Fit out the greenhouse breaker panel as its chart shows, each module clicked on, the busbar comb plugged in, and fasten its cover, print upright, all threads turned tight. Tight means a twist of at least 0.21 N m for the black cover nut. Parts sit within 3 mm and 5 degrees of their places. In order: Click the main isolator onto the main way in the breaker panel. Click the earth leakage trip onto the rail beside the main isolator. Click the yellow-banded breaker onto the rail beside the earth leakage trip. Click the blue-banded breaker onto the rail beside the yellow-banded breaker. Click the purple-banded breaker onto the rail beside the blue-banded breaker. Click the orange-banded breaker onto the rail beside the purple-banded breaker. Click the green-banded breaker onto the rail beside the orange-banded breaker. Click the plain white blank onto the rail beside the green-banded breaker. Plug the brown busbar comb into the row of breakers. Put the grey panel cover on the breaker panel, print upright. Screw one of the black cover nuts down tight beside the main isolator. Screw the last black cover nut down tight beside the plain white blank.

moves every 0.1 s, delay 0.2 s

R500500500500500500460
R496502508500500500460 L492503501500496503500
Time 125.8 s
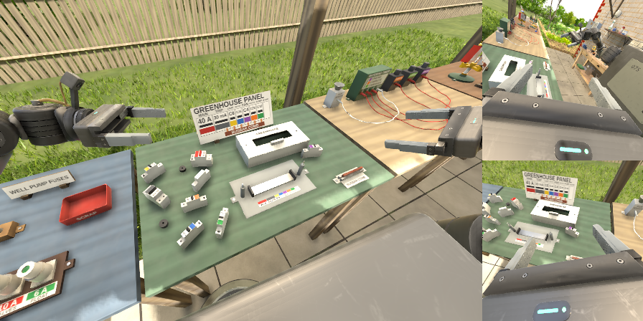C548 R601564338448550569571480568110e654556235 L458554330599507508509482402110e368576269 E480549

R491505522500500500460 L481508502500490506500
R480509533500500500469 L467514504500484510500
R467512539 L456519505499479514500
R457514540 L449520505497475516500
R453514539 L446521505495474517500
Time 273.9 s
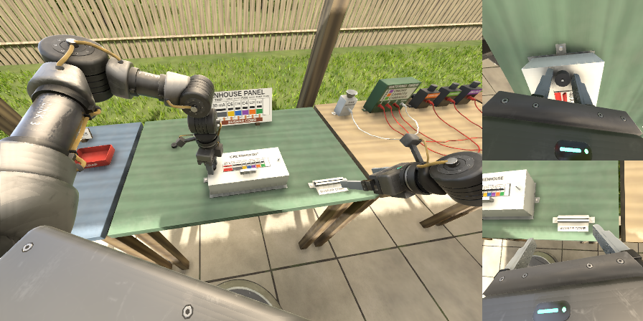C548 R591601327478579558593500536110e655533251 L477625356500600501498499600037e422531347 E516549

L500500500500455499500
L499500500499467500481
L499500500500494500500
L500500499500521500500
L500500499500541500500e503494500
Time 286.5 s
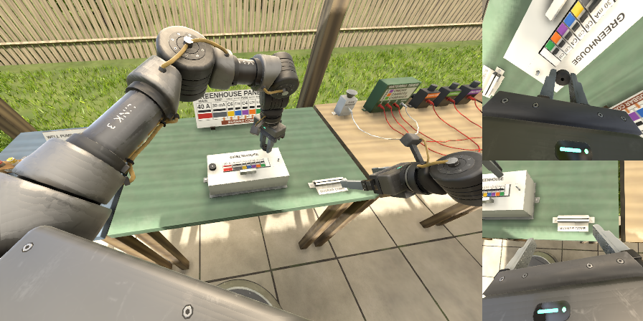C548 R591601327478579558593500536110e654533251 L532615370500600500428500569025e482530339 E516549

L516509495500481500500e520512491
L509507497500489500500
hold
hold
hold
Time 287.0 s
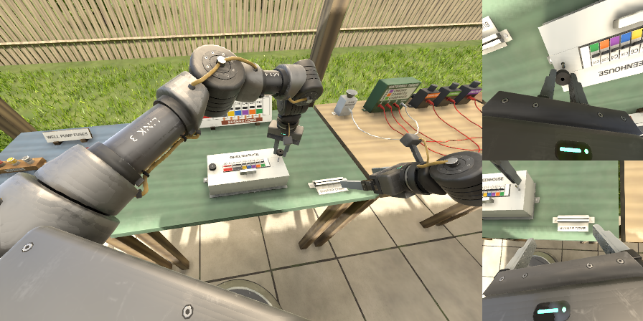C548 R591601327478579558593500536110e654533251 L542619367500600500407500537025e491535336 E516549

L499500500
hold
hold
hold
hold
L499500499
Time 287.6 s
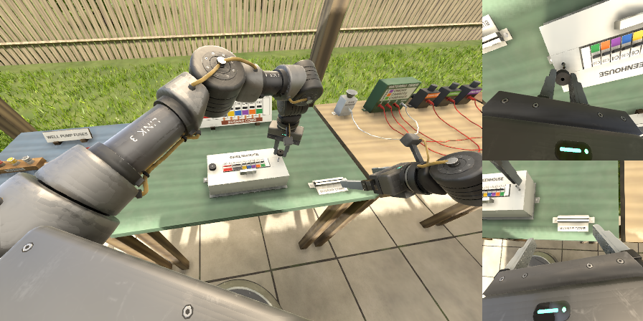C548 R591601327478579558593500536110e654533251 L541619367500600500407500537025e490535336 E516549

L498501497
L498501495
L498501494
L498500495
L499501496
L499502498
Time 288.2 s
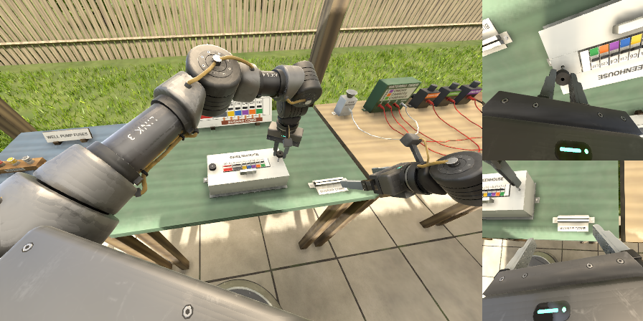C548 R591601327478579558593500536110e654533251 L541619365500600500407500537025e488534337 E516549

L500504500
L500505500
L500505500
L500505500
L500505500
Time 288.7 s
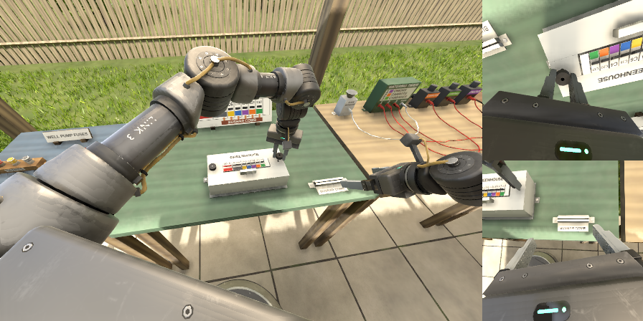C548 R591601327478579558593500536110e654533251 L541621364500600500407500537025e488536337 E516549

L500505500
L500505500
L500504500
L500503500
hold
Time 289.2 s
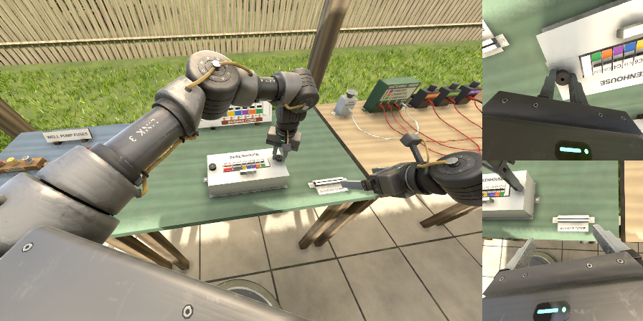C548 R591601327478579558593500536110e654533251 L541624365500600500407500537025e488538337 E516549

hold
hold
L500501500500513500500
L500501500500528500500
L500501500500542500500
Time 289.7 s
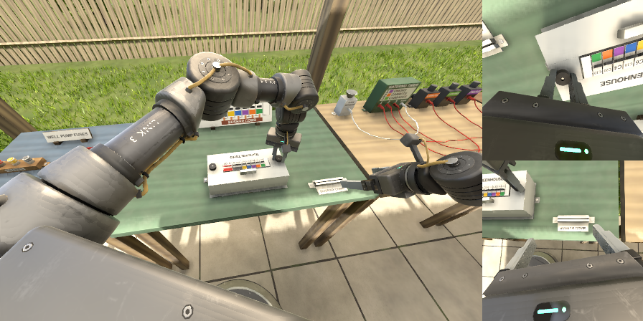C548 R591601327478579558593500536110e654533251 L541624365500600500408500539025e488537337 E516549

L500501500500551500500e500487498
L500501500500555500500
L500501500500555500500
L500501500500556500500
L500501500500555500500e501497499
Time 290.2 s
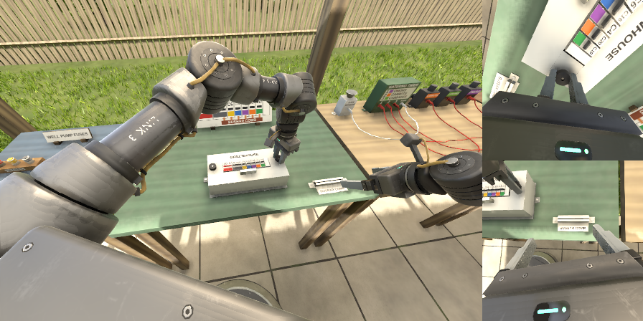C548 R591601327478579558593500536110e654533251 L541624365500600500468500595025e489531336 E516549

L500501500500556500500e499502501
L500501500500555500500e499502501
L499501500500555500500e499502501
L499501501500556500500
L500501501500556500500e500500500
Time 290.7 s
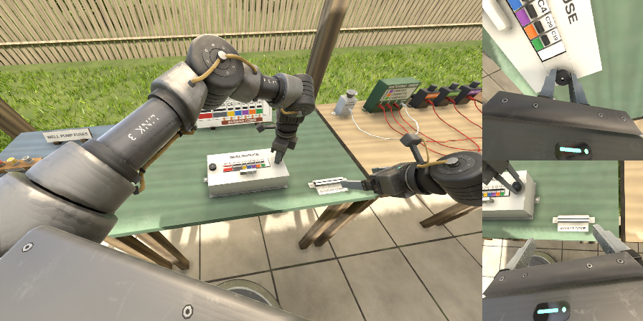C548 R591601327478579558593500536110e655534251 L541624365500600500564500577025e489531336 E516549

L500501501500555500500e499503501
L500501501500555500500e499503501
L500501501500555500500e500500500
L500501501500556500500e500500500
L500501501500556500500e500500500
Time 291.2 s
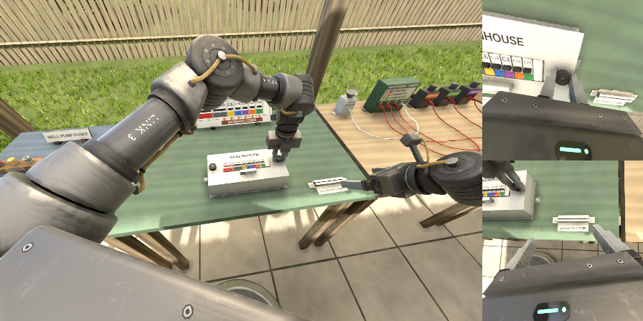C548 R591601327478579558593500536110e655533251 L541624365500600500599500486025e489531336 E516549

L500501501500555500500e500501500
L500501501501555500500e500500500
L500501501501555500500e500500500
L500501501500556500500e500501500
L500501501500556500500e500501500
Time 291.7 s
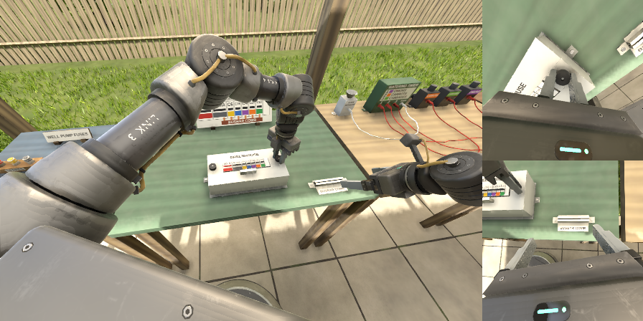C548 R591601327478579558593500536110e654533251 L540624365500600500540500408025e489530336 E516549

L500501501501556500500e500500500
L500501501501555500500e501501500
L500501501500554500500e500501500
L500501501500547500500
L500501501501536500500
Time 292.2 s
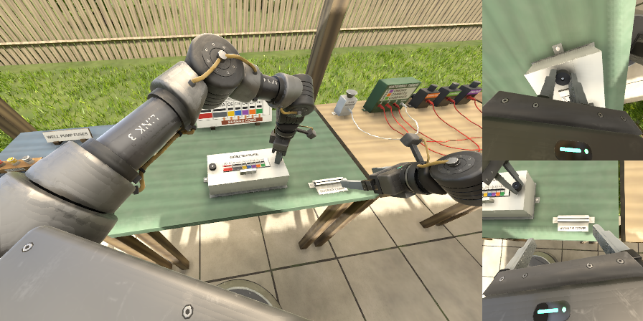C548 R591601327478579558593500536110e654533251 L540624365500600500443500418025e489531336 E516549

L500501501501520500500
L500501501500508500500
hold
hold
L500501501500486500512
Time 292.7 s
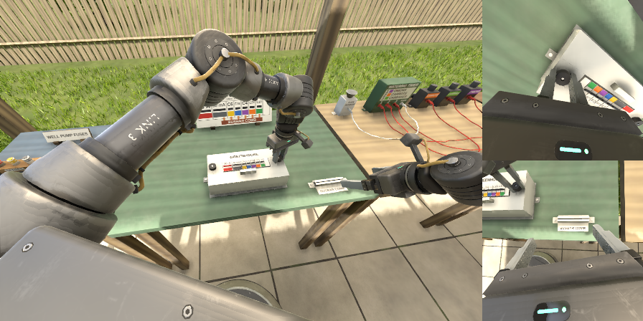C548 R591601327478579558593500536110e654533251 L540624365500600500413500450025e490529335 E516549

L500501501501471500500
L500501500501458500500
L500500500500450500500
L500500500500447499500
L500500500500446499500
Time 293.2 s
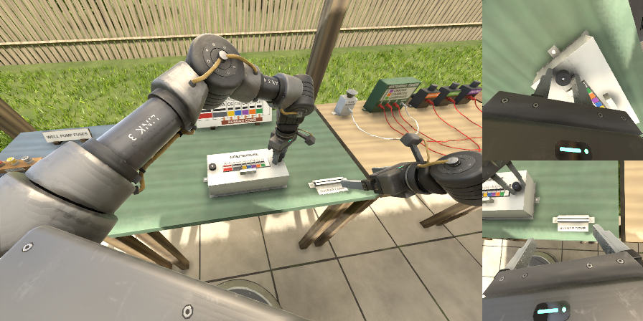C548 R591601327478579558593500536110e654533251 L541624365500600500444500417037e489532336 E516549

L499500500500446500500
L500500500500446500500e500508501
L500500500500446500500e502502499
L500500499500446500500e500499500
L500499499500446500500e500500500
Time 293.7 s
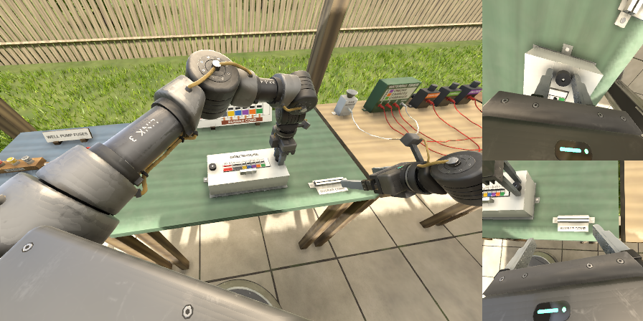C548 R591601327478579558593500536110e654533251 L541624365500600500539500408037e488537337 E516549

L500499500500446500500e500499500
L500500500500446500500
L500500500500446500500e500500500
L499501500500447500500e500500500
L499500500500446500500e500500500
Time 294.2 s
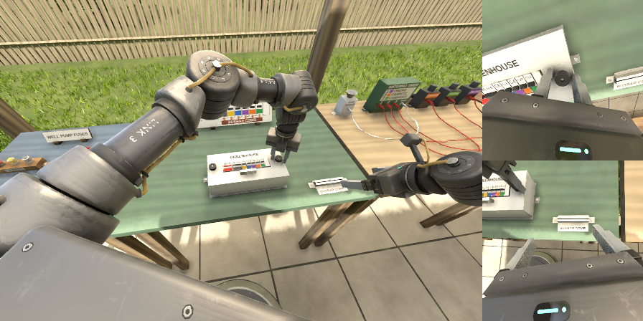C548 R591601327478579558593500536110e654533251 L541624365500600500598500482037e488538337 E516549

L500500499500446500500e500500500
L500500500500446500500e500499500
L500499500500446500500e500499500
L500500500500446500500e500499500
L500500500500446500500e500499500
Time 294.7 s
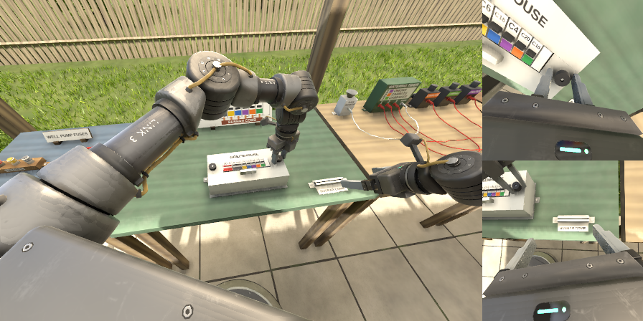C548 R591601327478579558593500536110e654533251 L541624365500600501569500572037e488537337 E516549

L500500500500446499500e498499501
L500500500500446499500e498500501
L499500500500446500500e500501500
L499499500499446500500e500499500
L500500499500447500500
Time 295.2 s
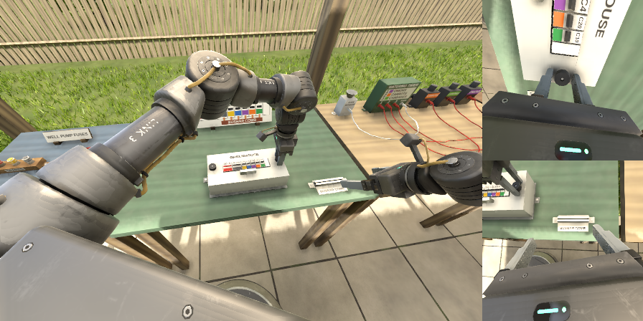C548 R591601327478579558593500536110e654533251 L541624365500600501477500597037e488537338 E516549

L500500500500454500500e500500500
L500500500500467500480
L500499500500494500500
L500500499500521500500
L500500500500541500500e501489498
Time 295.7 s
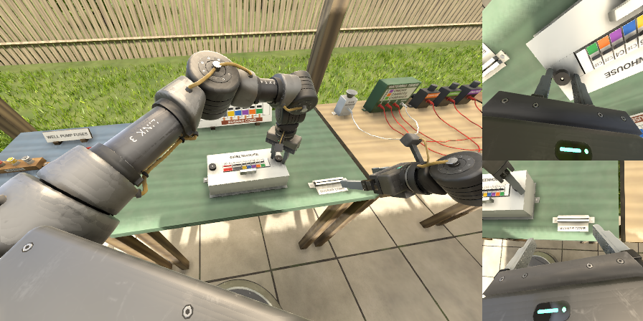C548 R591601327478579558593500536110e654533251 L541624365500600501416500554037e488537337 E516549

L500500500500552500500
L499500500500555500500
L499500500500556500500
L499500500500557500500e502493498
L499500501500556500500e502499499
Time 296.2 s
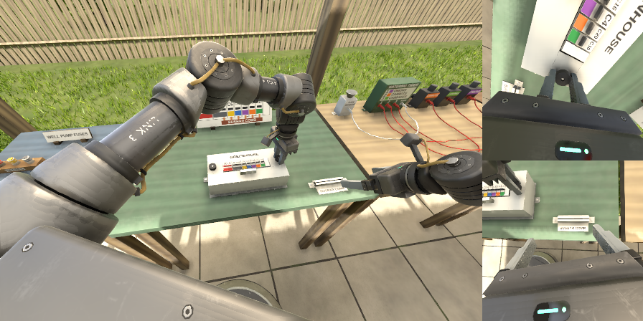C548 R591601327478579558593500536110e654533251 L541624365500600500483500599027e489531336 E516549

L499500501500556500500e500500500
L499500501500556500500e500500500
L499500501500556500500e500500500
L499500501500556500500e500500500
L500500501501556500500e500500500
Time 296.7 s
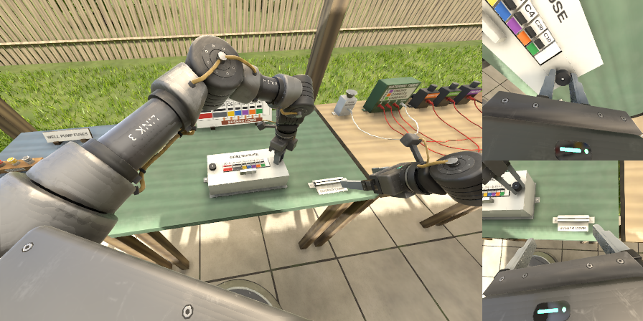C548 R591601327478579558593500536110e654534251 L541625365500600500576500565027e489531336 E516549

L500500502501556500500e500500500
L500500502500556500500e502500499
L500500502501556500500e500500500
L500500502501556500500e500500500
L500500502500557500500e500501500
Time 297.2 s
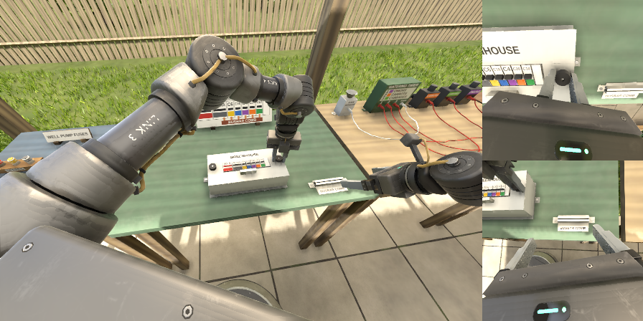C548 R591601327478579558593500536110e654534251 L541625365500600500595500469027e489531336 E516549

L500500502501557500500e500499500
L501500501501557500500e500500500
L501500501500556500500e500500500
L501500501500556500500e500501500
L501500501501556500500e500500500
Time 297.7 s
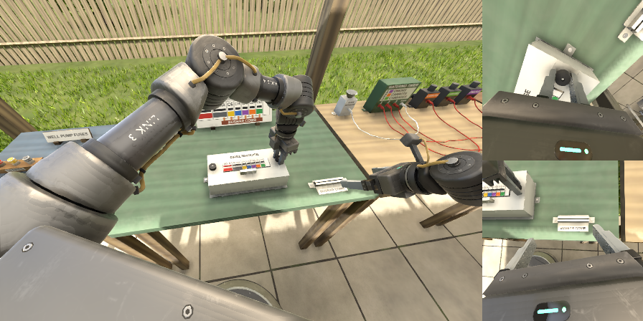C548 R591601327478579558593500536110e654533251 L540625365500600500521500402027e489531336 E516549

L501500501500556500500e499500500
L501500501500557500500e499500500
L501500500500555499500
L501500500500547499500
L501500500500536500500
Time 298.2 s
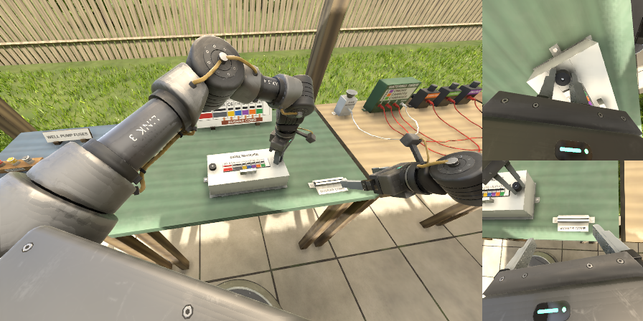C548 R591601327478579558593500536110e654533251 L540624365500600500427500432027e490530336 E516549

L500500500500521500500
hold
hold
hold
L500500500500487500510
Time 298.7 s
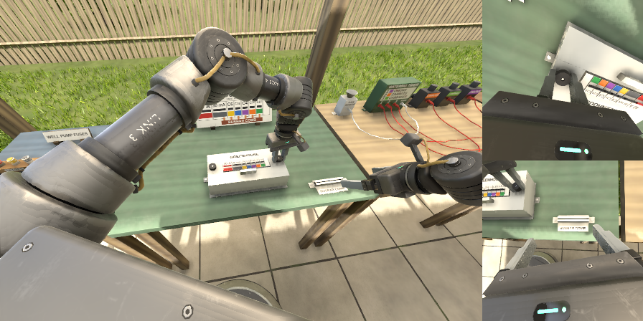C548 R591601327478579558593500536110e654533251 L540624365500600500405500470027e490528335 E516549

L500500500500472500500
L501500500500459499500
L500500500501450499500
L499500500500446500500
L499500500500446500500
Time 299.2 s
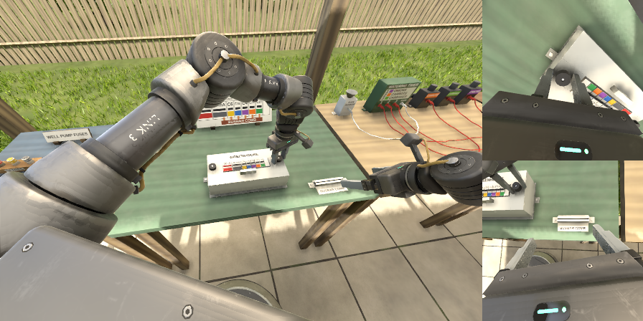C548 R591601327478579558593500536110e654533251 L541624365501600500428500431037e489531336 E516549

L500500500500447500500
L500500500500447500500
L500500500500446500500
L500500500500446500500e501504500
L500500499500446500500e500497500
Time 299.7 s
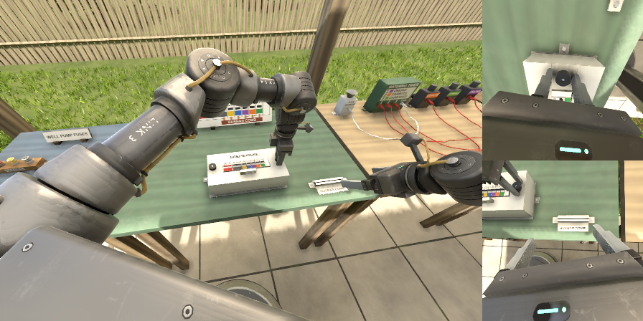C548 R591601327478579558593500536110e654533251 L540625365500600500518500402037e488538338 E516549

L500499500500446500500e501497499
L500500499500445500500e500500500
L500500500500446500500e500500500
L500500500500446500500e500499500
L500500500500446500500e500499500
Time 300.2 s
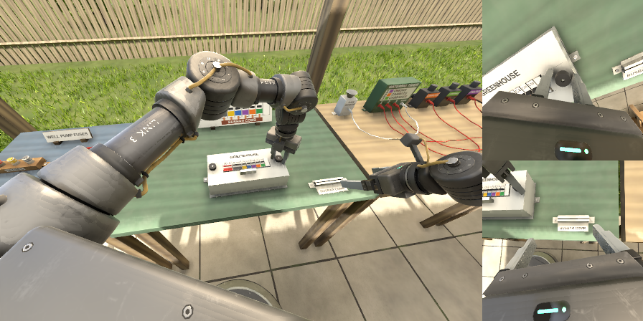C548 R591601327478579558593500536110e654533251 L541625365500600501592500462037e488537338 E516549

L500500500500446500500e499500501
L500500500500446500500e500499500
L500500500500446500500e500500500
L500500500500446500500e499502501
L500500500500446500500e499501501
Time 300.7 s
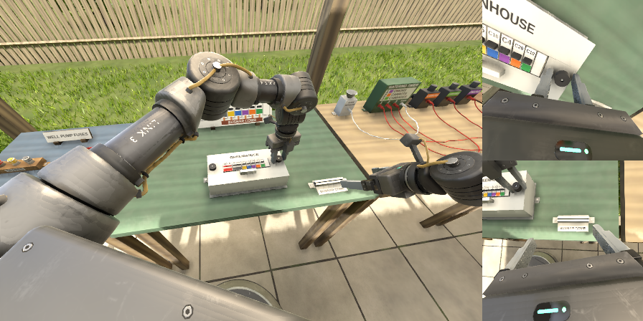C548 R591601327478579558593500536110e654534251 L541625365500600500583500556037e488537337 E516549

L499500499500446500500e500500500
L500499499500446500500e500498500
L500499500500446499500e501499499
L500500500500446499500e501500499
L499501500500447500500e500500500
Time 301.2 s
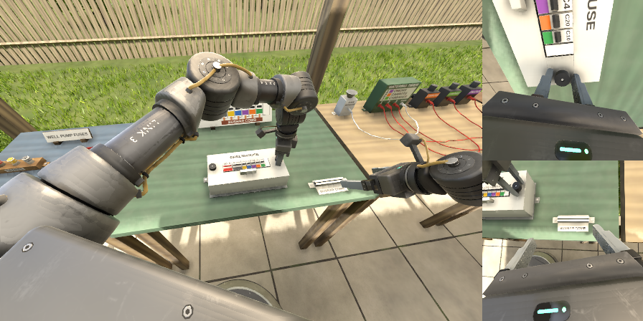C548 R591601327478579558593500536110e654534251 L541625365500600501499499600037e488538337 E516549

L499500500500455500500
L500499500500467500481e499501501
L500500499499493500500
L500499500500520500500
L500500500500539500500
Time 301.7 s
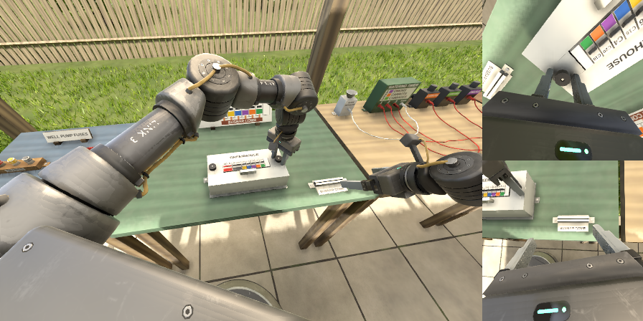C548 R591601327478579558593500536110e654534251 L541625365500600501430500571036e488538337 E516549

L500500500500550500500e500487498
L500500501500554500500
L500500501500554500500
L499500501500554500500e501491498
L499500501500554500500e500495499
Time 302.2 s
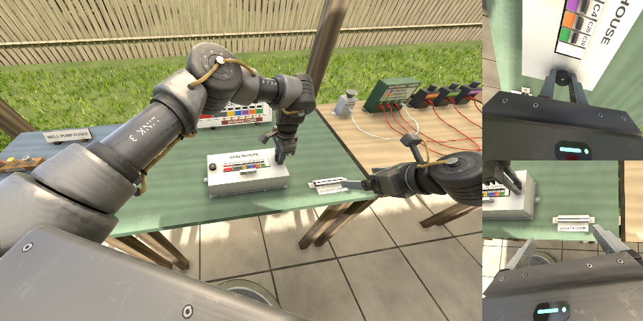C548 R591601327478579558593500536110e655533251 L541625365500600500502500600025e489532336 E516549

L499500501501554500500e500499500
L500500501500555500500e498502501
L500500501500555500500e499503501
L500500501500555500500
L500500501500554500500e499499500
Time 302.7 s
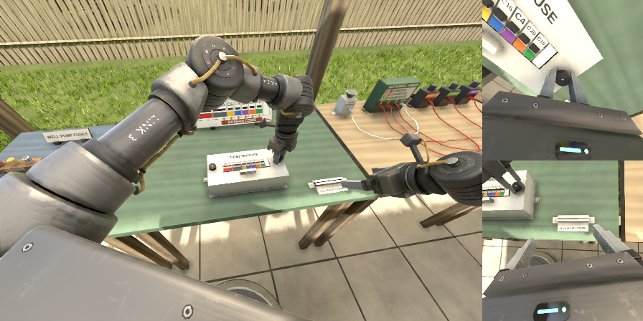C548 R591601327478579558593500536110e654533251 L541625365500600500585500553025e489532336 E516549

L500500501501554500500e499501501
L500500501501555500500e499501501
L500500501500555500500e500500500
L500500501500555500500e499500500
L500500501500555500500e499499500
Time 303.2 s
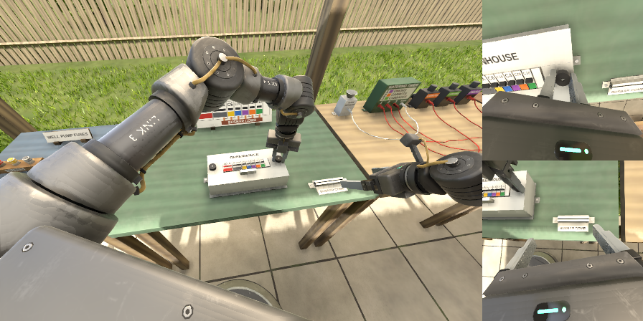C548 R591601327478579558593500536110e654534251 L541625364500600500590500457025e489532336 E516549

L500500501500554500500e500500500
L500500501500554500500e498500501
L500500501500555500500e500500500
L501500501500554500500e499499500
L501500501500555500500e500501500
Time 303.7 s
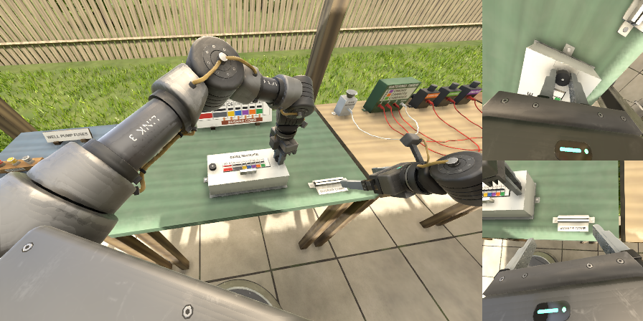C548 R591601327478579558593500536110e654534251 L540625365500600500513500401025e489531336 E516549

L501500501500555500500e500500500
L500500501500555500500e502499499
L500500500500553500500
L500500500500546500500
L500500500500536500500
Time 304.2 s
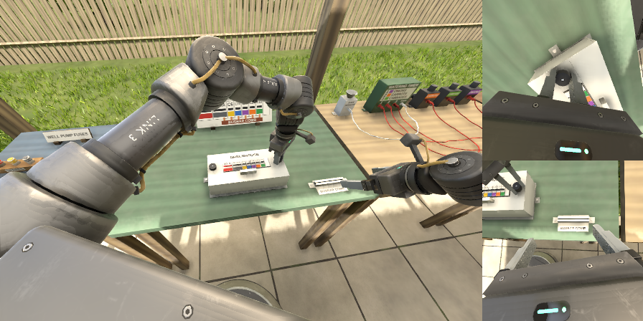C548 R591601327478579558593500536110e655534251 L540625365500600500424501435025e489530336 E516549

L500500500500520500500
hold
L500500500500501500500
hold
L500500500500498500512
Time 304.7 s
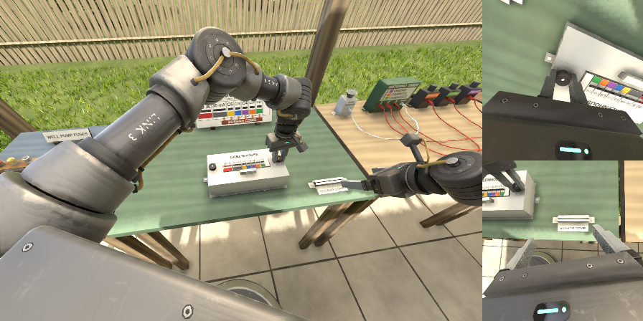C548 R591601327478579558593500536110e654533251 L540625365501600500404501473025e490528335 E516549

L500500500500487500500
L500500500500473500500
L500500500500460500500
L500500500500451500500
L500500500500447500500
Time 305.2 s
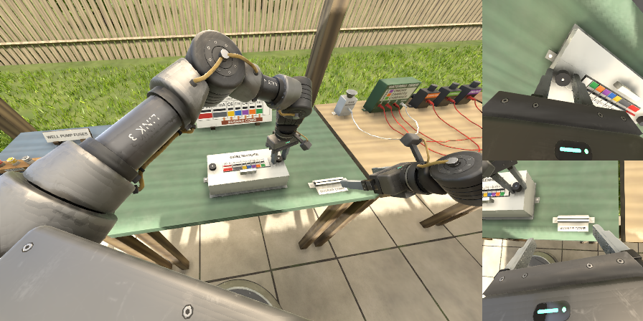C548 R591601327478579558593500536110e654533251 L541625365500600500419500441037e489530336 E516549

L500500500500446500500
L499500500500447500500
L500500500500446500500
L500500500500446500500
L500500500500447500500e502503499
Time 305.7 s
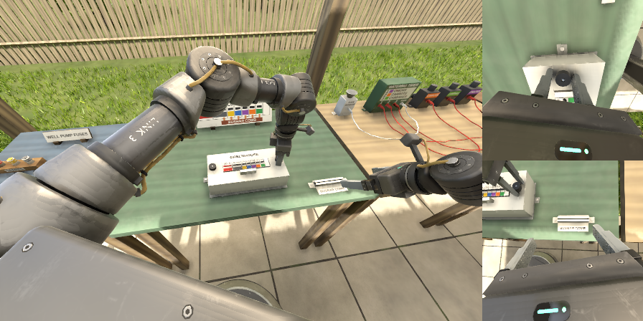C548 R591601327478579558593500536110e654533251 L541625365500600500505500400037e488537337 E516549

L499500500500446500500e500500500
L500499500500446500500e500499500
L500500499500446500500e500499500
L500500500500446500500e500498500
L500500500500446500500e500499500
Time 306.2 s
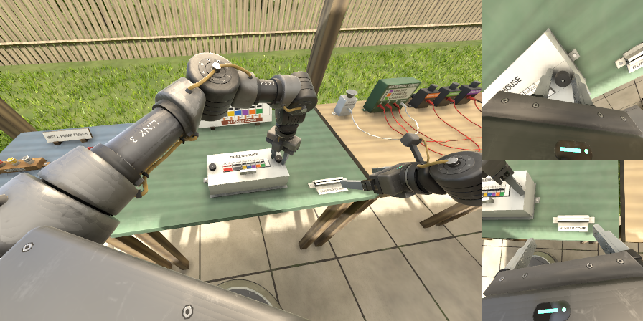C548 R591601327478579558593500536110e654533251 L541625365500600500586500449037e488538338 E516549

L500500500500446500500e499501501
L500500500500446500500e500499500
L500500500500446500500e500499500
L500500499500446500500e500500500
L500500499500446500500e499502501
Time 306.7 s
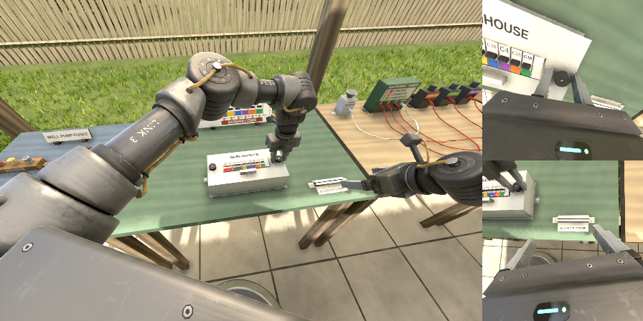C548 R591601327478579558593500536110e654533251 L541625365500600501590500544037e488537337 E516549

L499500500500446500500e500500500
L499500500500446500500e500499500
L500499500500446500500e500499500
L500499500500446499500e501500499
L500500500500446499500e501500499
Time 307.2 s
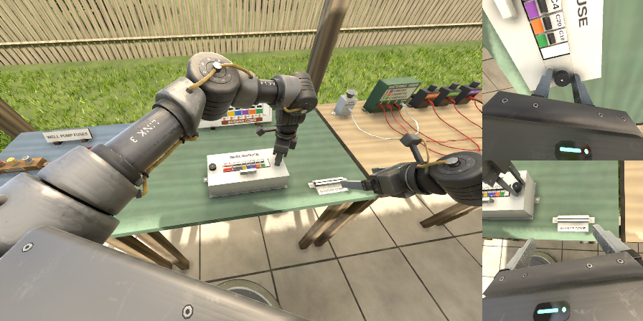C548 R591601327478579558593500536110e654534251 L540625365500600501512499599037e488538337 E516549

L500500500500447500500e499500501
L500500500500455500500e499500501
L500500500500467500480
L500500500499493500500
L500500499499520500500
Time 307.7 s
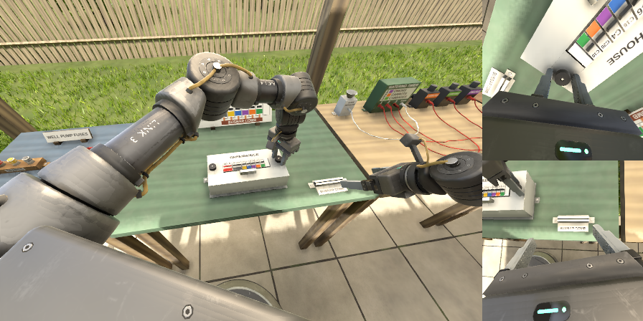C548 R591601327478579558593500536110e654534251 L541625365500600501434499575037e488538338 E516549

L499499500500539500500
L499499500501550500500
L499500500501554500500e501484497
L499500500500555500500
L499500501500554500500e501492498
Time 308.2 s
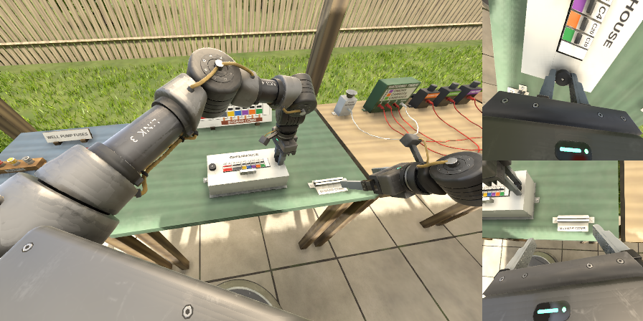C548 R591601327478579558593500536110e654534251 L541625365500600500495500600026e489534337 E516549

L499500501500554500500e499497500
L499500501501555500500e500499500
L499500502501554500500e499502501
L499500502500554500500
L499500502500554500500e499498500
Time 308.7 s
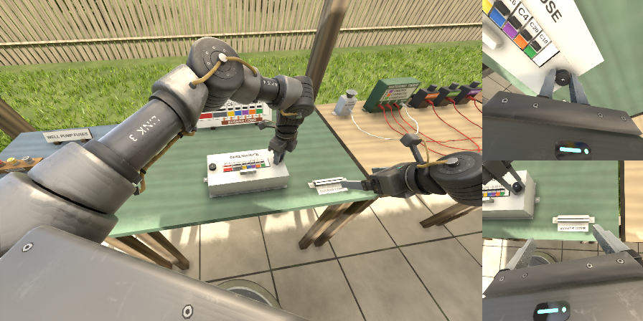C548 R591601327478579558593500536110e654534251 L541625364500600500581500559026e489532336 E516549

L499500502501554500500e500500500
L500500502501555500500e498501501
L500500502501555500500e501502500
L500500502501555500500
L500500502501554500500e500499500
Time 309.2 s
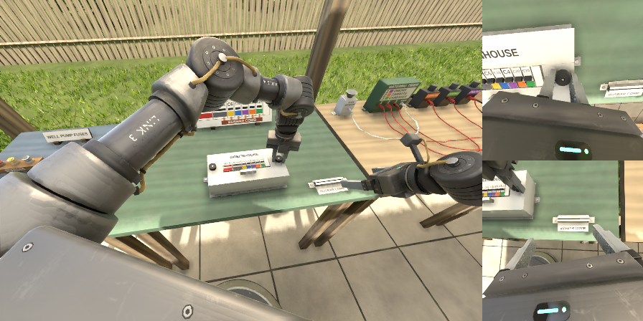C548 R591601327478579558593500536110e655533251 L540625364500600500593500464026e489532336 E516549

L501500502500554499500e499502501
L501500502500554499500e499502501
L501500502500555499500e500500500
L501500501500555499500e500499500
L501500501500554499500e500499500
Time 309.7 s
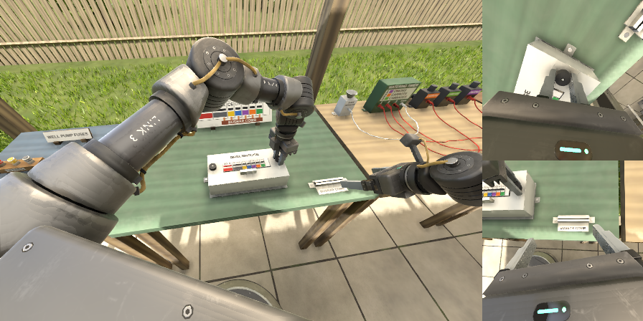C548 R591601327478579558593500536110e655534251 L540625365500600500521500402026e490532336 E516549

L501500501500554500500e500500500
L501500501500554500500e500500500
L501500500500555500500
L501500500500554500500
L501500500500546500500
